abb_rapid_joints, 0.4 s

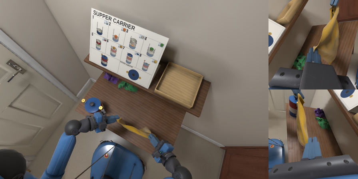R joints 17 -17 139 53 -98 87, 382 -123 302, 43 70 -57, 86 -12 49, 2. L joints 3 -31 143 43 -67 -94, 380 92 301, 65 -59 -47, -71 -25 -66, 2. Torso joints 786. Base. Camera 293 -51 1037, 36 17 -92, 47 -88 2
T_ROB_R: MoveAbsJ [16.9,-17.3,139.4,53.1,-97.6,87.1], vmax, fine, tool0;
T_ROB_R: g_MoveTo 2.1;
T_ROB_L: MoveAbsJ [3.5,-30.5,143.2,43.2,-67.5,-94.1], vmax, fine, tool0;
T_ROB_L: g_MoveTo 1.7;
Set_torso [786.3];
Set_base [0.0,0.0,0.0];

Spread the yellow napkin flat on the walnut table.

T_ROB_R: MoveAbsJ [17.1,-16.8,139.1,53.7,-98.7,88.6], vmax, fine, tool0;
T_ROB_R: g_MoveTo 0.0;
T_ROB_L: MoveAbsJ [3.4,-30.6,143.2,43.2,-67.4,-94.0], vmax, fine, tool0;
T_ROB_L: g_MoveTo 0.0;
Set_base [0.0,-0.1,0.0];
